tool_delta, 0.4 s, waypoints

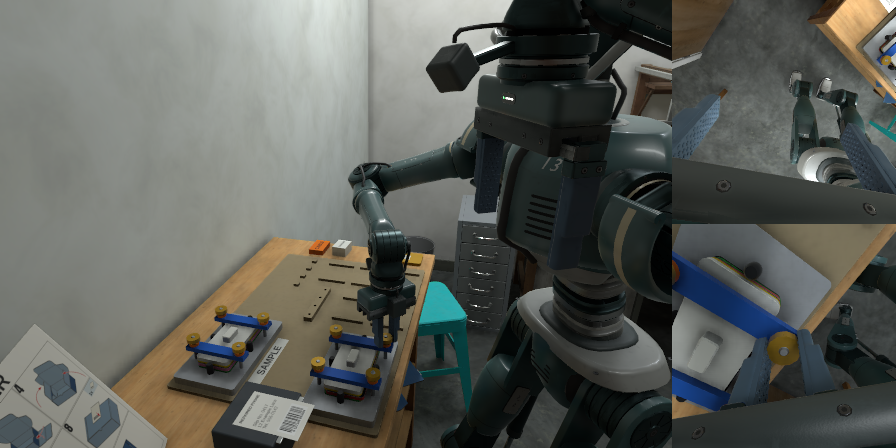R 85 573 758, 0 100 0, 87 0 49, 25. L 156 154 360, 0 100 0, -18 0 98, 110. Base. Camera 649, -1 39 92, 100 3 0

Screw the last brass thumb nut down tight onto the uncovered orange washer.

R500501506500500550494 L501500500 B500500500
